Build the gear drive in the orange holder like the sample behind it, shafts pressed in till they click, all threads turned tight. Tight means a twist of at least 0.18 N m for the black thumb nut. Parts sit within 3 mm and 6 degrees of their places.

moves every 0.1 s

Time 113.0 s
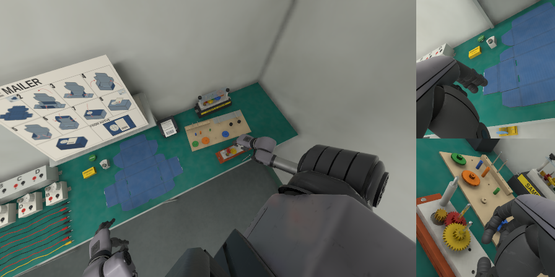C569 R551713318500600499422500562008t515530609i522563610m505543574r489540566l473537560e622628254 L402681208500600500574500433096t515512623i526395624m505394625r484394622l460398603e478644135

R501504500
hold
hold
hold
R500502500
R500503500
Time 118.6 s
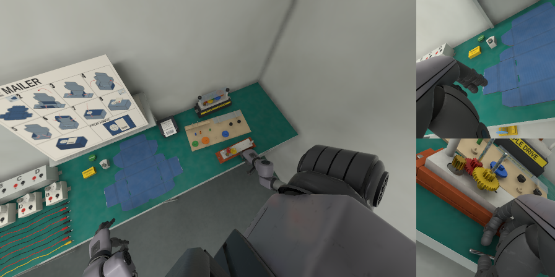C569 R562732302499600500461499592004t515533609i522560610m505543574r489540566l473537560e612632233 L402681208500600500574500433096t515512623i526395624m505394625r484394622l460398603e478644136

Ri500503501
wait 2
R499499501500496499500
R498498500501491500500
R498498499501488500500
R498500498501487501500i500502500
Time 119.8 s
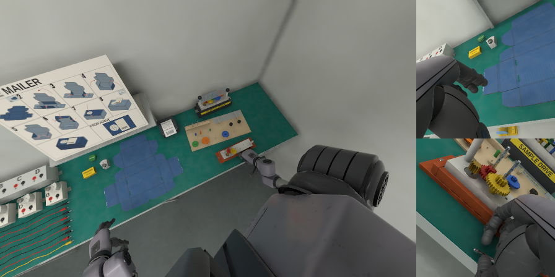C569 R561732301499600502444498583005t515532609i522561610m505543574r489540566l473537560e614631236 L402681208500600500574500433096t515512623i526395624m505394625r484394622l460398603e478644135

hold
hold
R501501500
R501502500
R500502500
R499502500
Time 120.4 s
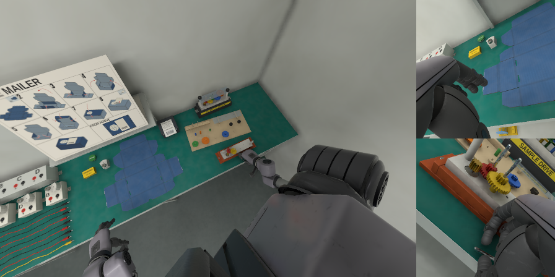C569 R561733301499600502444498583005t515532609i522561609m505543574r489540566l473537560e614631236 L402681208500600500574500433096t515512623i526395624m505394625r484394622l460398603e478644135

R500502500
R500500500
hold
hold
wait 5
R501500498
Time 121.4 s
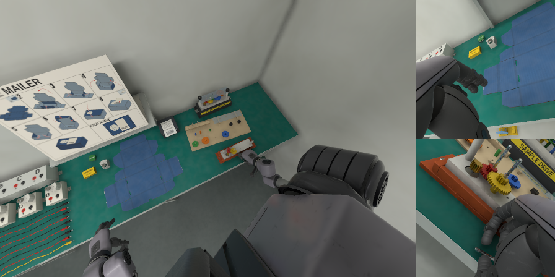C569 R561733301499600502444498583005t515532609i522561609m505543574r489540566l473537560e614631236 L402681208500600500574500433096t515512623i526395624m505394625r484394622l460398603e478644135

R501501497e505498505
hold
R501502500500499500500
hold
R499501500
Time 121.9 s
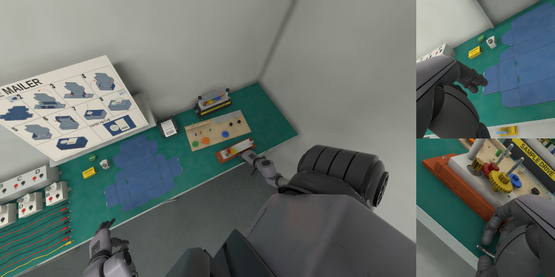C569 R561733301499600502444497583005t515532608i522561609m505543574r489540566l473537560e615631238 L402682208500600500574500433096t515512623i526395624m505394625r484394622l460398603e478644136

R500501500
R500502500
hold
R500500500
hold
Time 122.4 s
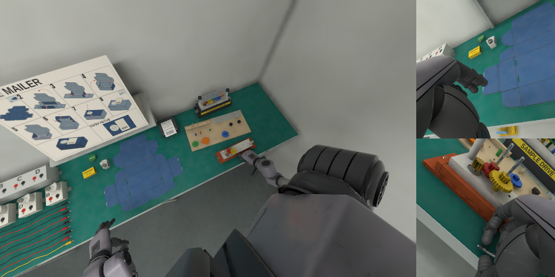C569 R561733300499600502444497583005t515533608i522561609m505543574r489540566l473537560e615631238 L402682208500600500574500433096t515512623i526395624m505394625r484394622l460398603e478644136

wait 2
Rt501499501
hold
Rt500500501i500498500
R499500500t500504500i500495500
hold
Rt500504500i500495500
Ri500500501
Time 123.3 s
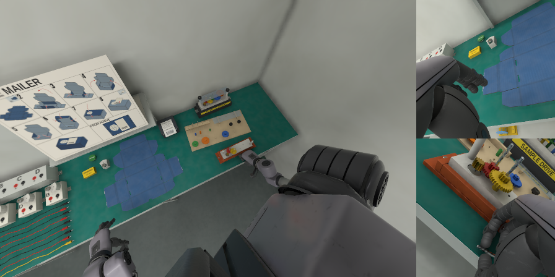C569 R561733300499600502444498582001t515534608i522557609m505543574r489540566l473537560e616631238 L402682208500600500574500433096t515512623i526395624m505394625r484394622l460398603e478644136

Rt500504500i500501500
hold
Rt500504500
Rt500505500
hold
